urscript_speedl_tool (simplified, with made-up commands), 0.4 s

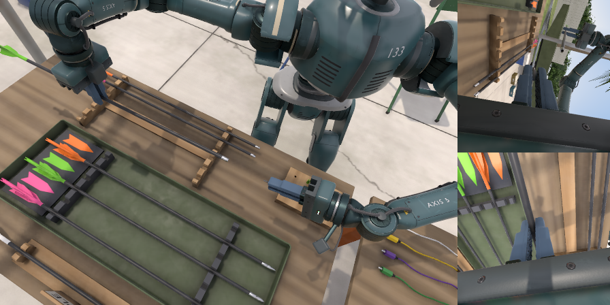R -275 499 426, 1 100 0, 46 0 89, 7. L 150 521 219, -85 27 46, -24 -96 14, 7. Base. Camera 1517, 8 87 49, 100 -9 0

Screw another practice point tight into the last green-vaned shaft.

right: speedl(in_tool([0.000, 0.000, 0.000, 0.00, 0.00, 0.00]), a=5)
right: rq_move(255)
left: speedl(in_tool([0.033, 0.086, 0.105, -0.59, -0.07, -0.70]), a=5)
left: rq_move(255)
set_base([0.000, 0.000, 0.000])
